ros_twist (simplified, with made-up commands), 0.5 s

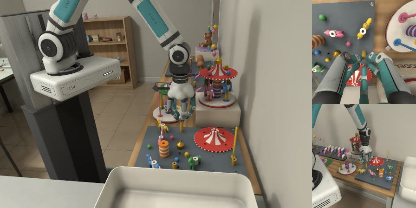R 504 191 81, 0 0 -100, 47 88 0, 22, tips 0 -20 146, 18 -6 147, 11 16 147, -11 15 147, -18 -6 147. Base. Camera 908 -453 533, -56 68 -46, 79 61 -7

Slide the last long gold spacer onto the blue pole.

twist: {linear: {x: 0.001, y: 0.001, z: -0.066}, angular: {x: 0.00, y: -0.02, z: 0.02}}
gripper: {position: 0.012}
thumb: {thumb_x: 0.000, thumb_y: 0.009, thumb_z: 0.000}
index: {index_x: -0.010, index_y: 0.002, index_z: 0.000}
middle: {middle_x: -0.006, middle_y: -0.009, middle_z: 0.000}
ring: {ring_x: 0.006, ring_y: -0.008, ring_z: 0.000}
little: {little_x: 0.009, little_y: 0.003, little_z: 0.000}
cmd_vel: {linear: {x: 0.000, y: 0.000}, angular: {z: 0.000}}
